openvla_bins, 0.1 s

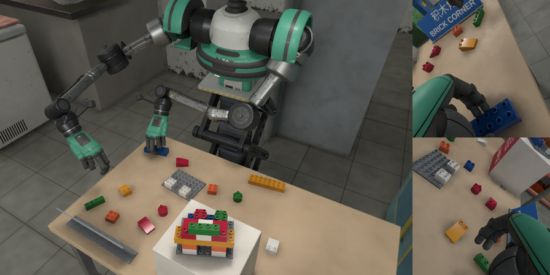R -360 96 1012, 1 77 63, 80 38 -47, 45, tips 15 17 125, 24 77 125, 6 76 125, -10 41 66, -22 39 60. L -201 40 1205, 1 78 63, 27 -61 75, 29, tips 15 -23 124, 24 -67 126, 6 -67 125, -10 -40 67, -21 -39 59. Base. Camera 812, 0 -78 -63

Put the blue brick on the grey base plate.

128 128 128 128 128 128 120 128 128 128 128 128 128 128 128 128 128 128 128 128 128 128 128 128 128 128 128 128 29 129 116 122 128 134 126 128 133 126 128 128 128 128 128 127 128 128 128
